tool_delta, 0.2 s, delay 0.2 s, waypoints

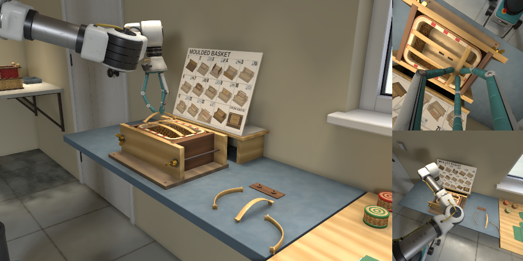R -141 300 1275, 6 100 -7, -65 9 75, 15, tips 0 -16 200, 10 7 199, -12 7 199. Base. Camera 483, 0 28 96, 100 0 0

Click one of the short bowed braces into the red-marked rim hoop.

R496500510499500501486t500506498i499496499m502497499 B500501500
